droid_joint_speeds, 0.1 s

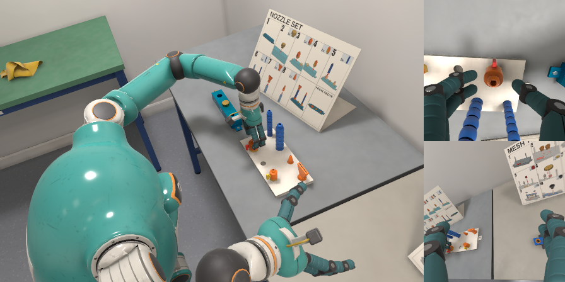R joints 25 79 51 139 -90 89 -26, 388 -320 329, 83 25 -50, 2 -91 -42, 126, tips 0 -75 146, 12 74 147, -12 74 147. L joints 88 57 -56 106 -92 99 157, 472 158 70, 1 0 -100, 0 100 0, 50, tips 0 34 145, 12 -33 147, -12 -33 146. Torso joints 448. Base. Camera 175 -558 885, 15 68 -72, 92 -36 -14

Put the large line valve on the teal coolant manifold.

[0.00, 0.01, -0.01, 0.00, 0.00, -0.01, 0.00, 0.00, 0.000, 0.000, 0.000, 0.000, 0.000, 0.000, 0.000, 0.000, 0.000, -0.01, -0.01, -0.01, -0.02, -0.01, -0.01, -0.02, 0.60, 0.000, 0.000, 0.000, 0.000, 0.000, 0.000, 0.000, 0.000, 0.000, 0.000, 0.000, 0.000, 0.00]
